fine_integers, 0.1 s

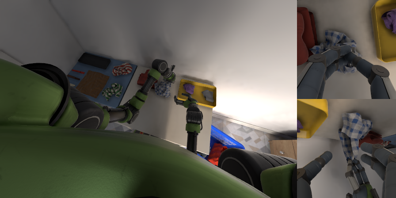R 467 -113 911, 58 58 -58, -71 71 0, 51, tips 0 -35 146, 12 33 146, -12 33 146. L 567 1 928, 33 -6 -94, -21 -98 -1, 0, tips 0 5 144, 12 -2 147, -12 -3 147. Base. Camera 88 18 1610, 37 12 -92, 31 -95 0
46704,-11256,91148,-8477,20507,4379,5054,0,-3460,14572,1151,3302,14627,-1151,3308,14645,56691,100,92777,30502,-3329,5363,0,0,494,14448,1152,-164,14677,-1151,-333,14653,0,0,0

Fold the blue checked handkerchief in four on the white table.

46703,-11277,91147,-8477,20509,4375,5087,0,-3508,14597,1152,3357,14641,-1151,3318,14638,56435,252,94630,30325,-1317,5533,28,0,-2402,12531,1152,2387,13140,-1152,2076,13203,3,-2,2
